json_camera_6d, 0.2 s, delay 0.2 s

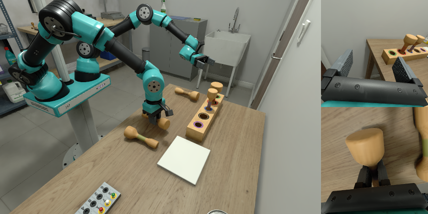R -27 59 747, 1 83 55, -66 42 -62, 17. L 295 -268 1014, 62 55 -56, -78 34 -53, 94. Camera 524, 4 -81 -59
{"right": {"position": [-0.027, 0.059, 0.747], "rotation": [0.755, 0.355, -0.551, -0.655, 0.425, -0.625], "gripper": 0.017}, "left": {"position": [0.295, -0.268, 1.014], "rotation": [0.095, -0.765, -0.637, -0.778, 0.342, -0.526], "gripper": 0.094}}

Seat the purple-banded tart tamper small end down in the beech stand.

{"right": {"position": [0.017, 0.031, 0.713], "rotation": [0.706, 0.029, -0.707, -0.644, 0.441, -0.625], "gripper": 0.001}, "left": {"position": [0.295, -0.268, 1.013], "rotation": [0.093, -0.766, -0.636, -0.779, 0.342, -0.525], "gripper": 0.094}}
